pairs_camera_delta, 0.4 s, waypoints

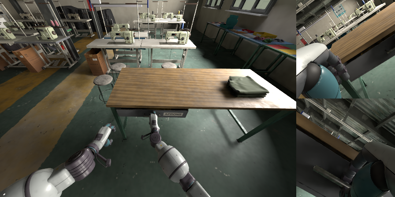R 38 164 915, 2 -9 100, 2 -100 -9, 0, tips 21 46 152, 29 62 152, 6 65 152. L -239 242 645, 2 38 92, -5 92 -38, 43, tips 22 -26 153, 30 -90 154, 6 -90 154. Base. Head 0 45. Camera 1471, 0 -71 -71

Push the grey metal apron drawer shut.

R: position x=+0 y=-10 z=+4 thumb thumb_x=+2 thumb_y=+15 thumb_z=-5 index index_x=+0 index_y=-6 index_z=-2 middle middle_x=+0 middle_y=-1 middle_z=+0 | L: position x=+0 y=+0 z=-1 rotation rx=+0.1 ry=+0.0 rz=+0.0 thumb thumb_x=+0 thumb_y=+0 thumb_z=+0 index index_x=+0 index_y=+0 index_z=+0 middle middle_x=+0 middle_y=-1 middle_z=+0 | base forward=+0 left=+0 turn_left=+0.0
